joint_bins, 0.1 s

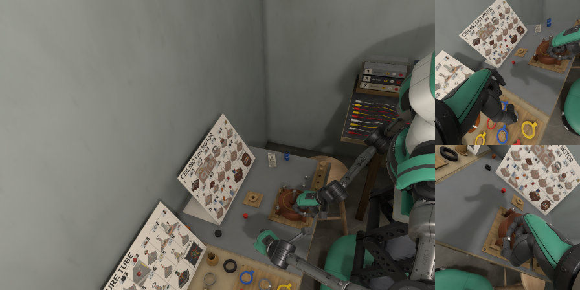R joints 21 9 -70 98 -14 -87 76, 348 72 59, -1 0 -100, 99 -11 -1, 3, tips 18 34 107, 20 59 109, 6 45 63, -10 43 56, -22 42 51. L joints 73 88 -95 110 107 -36 -25, 400 321 188, -11 -14 -98, -82 58 1, 31, tips 16 -15 107, 16 -78 108, 6 -44 75, -10 -40 66, -22 -39 59. Torso joints 359. Base. Camera 238 837 1235, 37 -62 -70, -91 -39 -13

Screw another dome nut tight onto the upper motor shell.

136 141 124 133 151 154 95 14 128 128 128 128 128 128 128 128 128 128 128 128 128 128 128 128 128 128 127 129 128 127 84 128 128 128 128 128 128 128 128 128 128 128 128 128 128 128 128 128 128 128
